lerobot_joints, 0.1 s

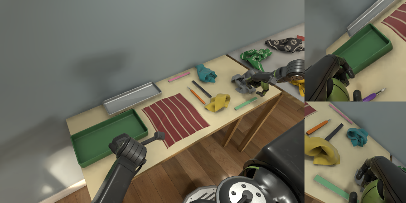R joints -36 79 27 134 51 -62 46, 366 -353 876, -1 0 -100, 100 -2 -1, 16, tips 17 25 106, 17 69 108, 6 44 74, -10 40 66, -22 39 59. L joints 76 87 -91 134 -133 58 -119, 384 320 875, -1 0 -100, -100 -1 1, 15, tips 17 -26 106, 17 -68 107, 6 -43 74, -10 -40 66, -22 -39 60. Torso joints 378. Base. Camera 53 390 1515, 59 -32 -74, -50 -87 -2
{"right_j1.pos": -36.3, "right_j2.pos": 78.7, "right_j3.pos": 26.5, "right_j4.pos": 134.2, "right_j5.pos": 51.1, "right_j6.pos": -62.0, "right_j7.pos": 45.8, "right_grip.pos": 17, "right_thumb_x.pos": 16.9, "right_thumb_y.pos": 25.2, "right_thumb_z.pos": 106.0, "right_index_x.pos": 17.3, "right_index_y.pos": 68.7, "right_index_z.pos": 107.5, "right_middle_x.pos": 5.9, "right_middle_y.pos": 43.7, "right_middle_z.pos": 74.4, "right_ring_x.pos": -9.9, "right_ring_y.pos": 40.3, "right_ring_z.pos": 66.2, "right_little_x.pos": -21.5, "right_little_y.pos": 38.8, "right_little_z.pos": 59.1, "left_j1.pos": 75.6, "left_j2.pos": 87.2, "left_j3.pos": -90.8, "left_j4.pos": 134.3, "left_j5.pos": -133.2, "left_j6.pos": 58.1, "left_j7.pos": -119.2, "left_grip.pos": 15, "left_thumb_x.pos": 16.9, "left_thumb_y.pos": -25.9, "left_thumb_z.pos": 106.2, "left_index_x.pos": 17.3, "left_index_y.pos": -68.0, "left_index_z.pos": 107.4, "left_middle_x.pos": 6.2, "left_middle_y.pos": -43.3, "left_middle_z.pos": 74.2, "left_ring_x.pos": -9.8, "left_ring_y.pos": -40.0, "left_ring_z.pos": 66.2, "left_little_x.pos": -21.6, "left_little_y.pos": -39.2, "left_little_z.pos": 59.8, "t1.pos": 377.7, "forward.pos": 0.0, "left.pos": 0.0, "turn_left.pos": 0.0}

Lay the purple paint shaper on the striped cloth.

{"right_j1.pos": -36.0, "right_j2.pos": 81.2, "right_j3.pos": 20.6, "right_j4.pos": 132.7, "right_j5.pos": 46.7, "right_j6.pos": -57.5, "right_j7.pos": 49.9, "right_grip.pos": 17, "right_thumb_x.pos": 17.6, "right_thumb_y.pos": 25.0, "right_thumb_z.pos": 106.7, "right_index_x.pos": 17.2, "right_index_y.pos": 68.7, "right_index_z.pos": 107.5, "right_middle_x.pos": 5.9, "right_middle_y.pos": 43.8, "right_middle_z.pos": 73.8, "right_ring_x.pos": -9.7, "right_ring_y.pos": 40.4, "right_ring_z.pos": 66.8, "right_little_x.pos": -21.3, "right_little_y.pos": 38.8, "right_little_z.pos": 59.1, "left_j1.pos": 72.4, "left_j2.pos": 91.0, "left_j3.pos": -92.7, "left_j4.pos": 131.7, "left_j5.pos": -135.5, "left_j6.pos": 51.2, "left_j7.pos": -121.3, "left_grip.pos": 15, "left_thumb_x.pos": 17.0, "left_thumb_y.pos": -25.9, "left_thumb_z.pos": 106.0, "left_index_x.pos": 17.3, "left_index_y.pos": -68.1, "left_index_z.pos": 107.5, "left_middle_x.pos": 6.2, "left_middle_y.pos": -43.6, "left_middle_z.pos": 74.8, "left_ring_x.pos": -9.8, "left_ring_y.pos": -40.0, "left_ring_z.pos": 66.6, "left_little_x.pos": -21.5, "left_little_y.pos": -39.2, "left_little_z.pos": 59.9, "t1.pos": 377.7, "forward.pos": 0.0, "left.pos": 0.1, "turn_left.pos": 0.0}
